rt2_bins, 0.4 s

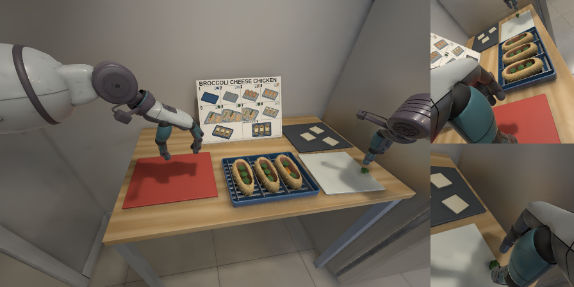R 594 -637 957, 2 -3 -100, 52 -85 3, 14, tips 21 34 154, 23 82 155, 9 55 93. L 639 35 1029, -1 1 -100, -29 96 1, 67, tips 22 -14 153, 30 -101 155, 6 -102 155. Base. Camera 232 -13 1367, 78 -11 -61, -14 -99 0

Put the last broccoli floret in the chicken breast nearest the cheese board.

0 126 114 120 134 131 113 224 128 128 128 128 128 128 128 128 128 128 128 128 128 128 128 110 128 128 128 128 128 128 128 128 128 128 128 128
